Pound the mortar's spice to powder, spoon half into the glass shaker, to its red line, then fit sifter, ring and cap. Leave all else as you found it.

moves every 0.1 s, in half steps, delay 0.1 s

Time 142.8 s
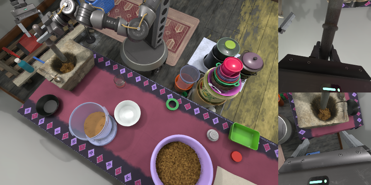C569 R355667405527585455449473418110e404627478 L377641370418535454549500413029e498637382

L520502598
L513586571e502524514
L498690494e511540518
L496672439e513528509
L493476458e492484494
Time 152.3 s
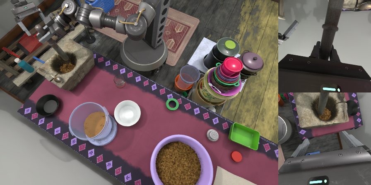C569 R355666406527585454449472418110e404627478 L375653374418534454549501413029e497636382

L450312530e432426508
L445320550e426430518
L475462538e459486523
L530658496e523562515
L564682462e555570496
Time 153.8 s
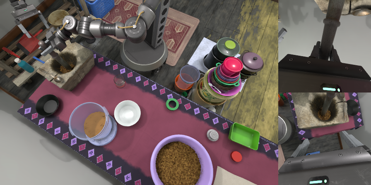C569 R355667404527585455449473418110e404626477 L371652363418534453550500413029e494632381

L525656522e511572526
L561684533e542596518
L556502522e533516485
L526322505e502440468
L505324497e486434477
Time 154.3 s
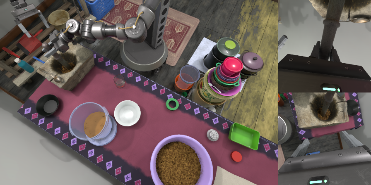C569 R355667405527585455449473418110e404626477 L374662366418535454549500413029e497637382

L510470506e497490497
L523670517e518568522
L536698505e527580524
L534510472e520500489
L524328442e506422459
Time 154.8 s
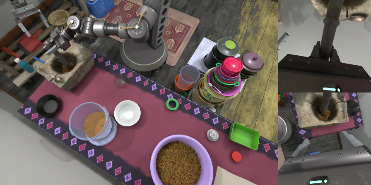C569 R355667405527585455449473418110e404627478 L377664367418534454549501413029e500639381

L513326432e496420464
L506462469e495482495
L498656532e489570538
L495682568e485588552
L501512558e486518516
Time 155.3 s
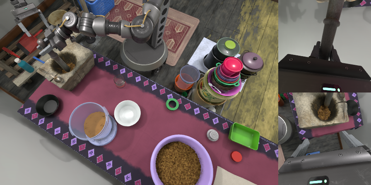C569 R355666406527585455449473418110e404626477 L379653358418534454549500413029e502633377

L515328517e487438476
L518318497e486432473
L516432506e492474492
L508618521e499544521
L499722533e494584547
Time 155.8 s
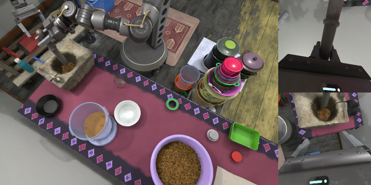C569 R355666406527585455449473418110e404627477 L380642365418535454549500413029e501631376

L517632526e509556525
L540420502e524478475
L561316482e533440452
L558328476e528444459
L548438487
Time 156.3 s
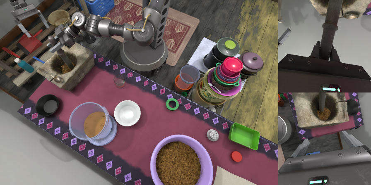C569 R355667405527585455449473418110e404627477 L384651367419535454549500413029e507635376

L503578505
L457672516e465562547
L444670523e443558557
L466492521e456498520
L502326514e471440483
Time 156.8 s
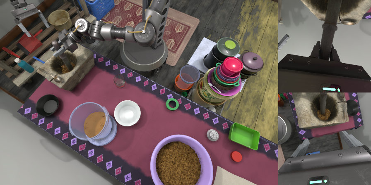C569 R355667405527585455449473418110e404627477 L382666368418533454549502413029e506642380

L513300509e479436477
L513388509
L496554516
L475672515e485552535
L477708516e478566549
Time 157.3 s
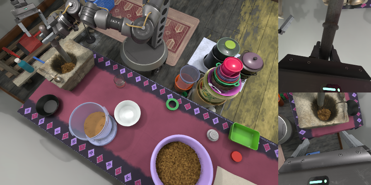C569 R355666406527585455449473418110e404626477 L382644370418534454549500413029e503634377

L504542524e492518515
L536372540e507470480
L547306543e507462473
L547350537e505478486
L534468528e509500495
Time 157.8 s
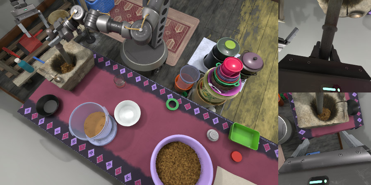C569 R355667405527585455449473418110e404626477 L383648376419535454549500413029e503637378

L498592499e505514505
L466668468e489526520
L459668457e472536534
L474496480e473492509
L492328508e472448487
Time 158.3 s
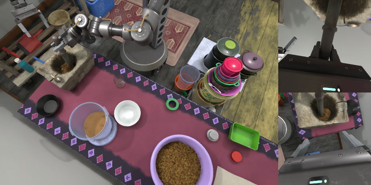C569 R355667405527585455449473418110e404627477 L381667373418534453550499413029e503641381

L500294515e471442485
L501370512
L495542505
L480670489e491546529
L479706477e486558541
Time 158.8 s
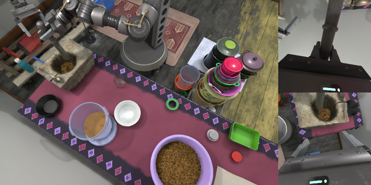C569 R355666406527585455449473418110e404626477 L379644375418535454549500413029e499634379

L493524481e486500508
L505328497e487438475
L509294502e486434473
L509368502
L508470506
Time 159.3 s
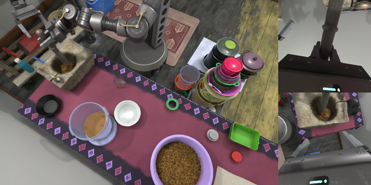C569 R355667405527585455449473418110e404627477 L376643370418534454549500413029e498632379

hold
hold
L496494561
L491514604
L496616571e483532527
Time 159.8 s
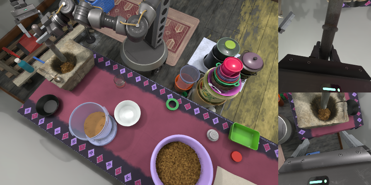C569 R355667405527585455449473418110e404627477 L376641371419535453550499413029e497631379

L513710478e515554519
L521616440e524522496
L508392467e501462479
L496290501e480436480
L497352513e474458497
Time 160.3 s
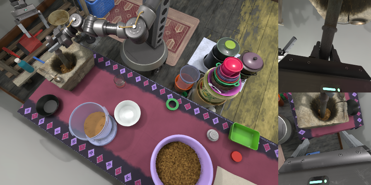C569 R355667404527585455449473418110e404626477 L376658373418535454549500413029e498635380

L502532508e492512510
L504694478e507560525
L502690462e499556527
L473472483e466478511
L446312521e434422507
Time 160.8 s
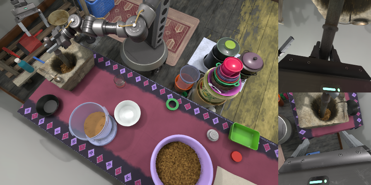C569 R355667405527585455449473418110e404627478 L375667370418534453550500413030e497637382

L439326537e427430520
L479484528e464492522
L537666498e524570514
L573672472e556572493
L557482474e538496471
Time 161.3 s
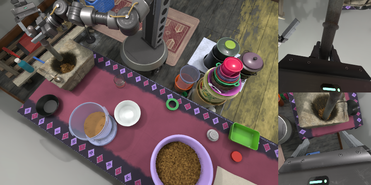C569 R355666407527585454449472419110e404627478 L367653374418534454549501413029e490632384

L515306494e498432469
L497318505e481440484
L510492508e497502503
L528688495e520574521
L530690471e524570519
